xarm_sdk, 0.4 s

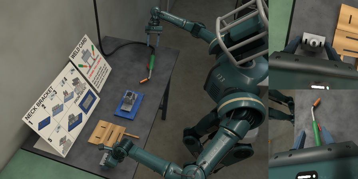R 450 -446 171, 1 56 -83, 100 -1 1, 50. L 615 319 19, 50 -12 -86, -22 -98 1, 79. Base. Camera 386 867 1117, 10 -68 -72, -99 -12 -2
right.set_servo_cartesian([449.6, -446.4, 171.4, 179.4, -34.1, 89.8])
right.set_gripper_position(386)
left.set_servo_cartesian([615.5, 319.4, 18.9, 179.5, -30.6, -12.2])
left.set_gripper_position(614)
base.move(0.0, 0.0, 0.0)

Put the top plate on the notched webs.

left.set_servo_cartesian([615.6, 319.4, 18.8, 179.5, -30.6, -12.2])
left.set_gripper_position(267)
base.move(0.0, -0.1, 0.0)
